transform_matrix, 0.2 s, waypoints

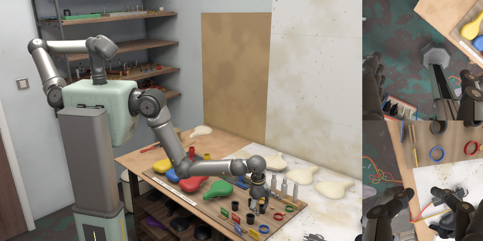R 19 -729 187, 8 -11 -99, 82 -56 13, 27, tips 0 -24 145, 23 102 129, 0 21 146, -23 102 129. L 451 262 537, 0 0 -100, 0 -100 0, 126, tips 0 76 145, 23 -74 147, 0 -74 147, -23 -74 147. Base. Camera -1139 -769 1059, 88 29 -36, 29 -95 -5
right matrix: 0.565 0.821 0.076 0.019 0.823 -0.557 -0.111 -0.729 -0.049 0.125 -0.991 0.187; gripper: 0.027; thumb: 0.000 -0.024 0.145; index: 0.023 0.102 0.129; middle: 0.000 0.021 0.146; ring: -0.023 0.102 0.129
left matrix: 1.000 0.000 -0.002 0.451 0.000 -1.000 0.002 0.262 -0.002 -0.002 -1.000 0.537; gripper: 0.126; thumb: 0.000 0.076 0.145; index: 0.023 -0.074 0.147; middle: 0.000 -0.074 0.147; ring: -0.023 -0.074 0.147
base: 0.000 0.000 0.000

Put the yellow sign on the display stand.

right matrix: 0.531 0.840 0.109 0.018 0.847 -0.524 -0.087 -0.721 -0.016 0.139 -0.990 0.169; gripper: 0.028; middle: 0.000 0.022 0.146
left matrix: 1.000 0.000 -0.002 0.452 0.000 -1.000 0.002 0.261 -0.002 -0.002 -1.000 0.537
